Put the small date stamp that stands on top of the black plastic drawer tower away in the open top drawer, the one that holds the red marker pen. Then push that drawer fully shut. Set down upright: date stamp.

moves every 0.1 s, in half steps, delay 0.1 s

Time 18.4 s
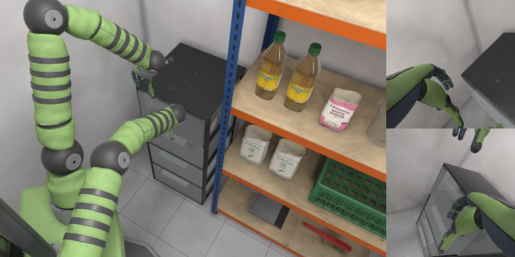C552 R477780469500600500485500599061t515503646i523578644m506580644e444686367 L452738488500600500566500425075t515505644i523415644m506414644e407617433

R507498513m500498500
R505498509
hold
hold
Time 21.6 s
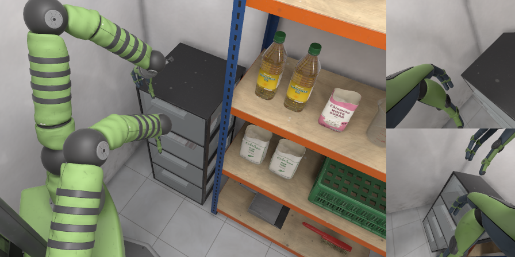C552 R464771449500600500485500599100t515483643i523598644m506598643e436657358 L452738488500600500566500425075t515505644i523415644m506414644e407617433

done
